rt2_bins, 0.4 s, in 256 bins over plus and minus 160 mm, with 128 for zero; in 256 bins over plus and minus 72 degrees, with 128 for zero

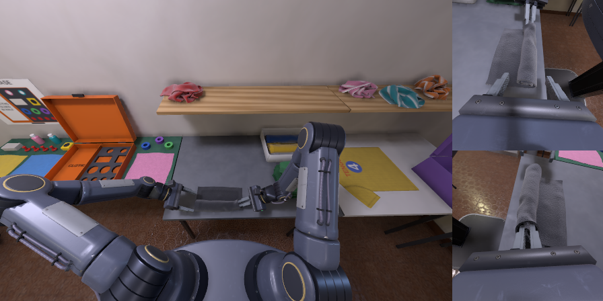R 359 -70 34, 0 77 -64, 96 17 20, 9. L 355 165 68, 0 -78 -63, -100 1 -1, 78. Base. Head 0 48. Camera 52 1 775, 67 0 -74, 0 -100 0

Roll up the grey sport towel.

0 128 128 128 128 128 128 242 126 123 120 127 128 128 93 128 128 128 128 128
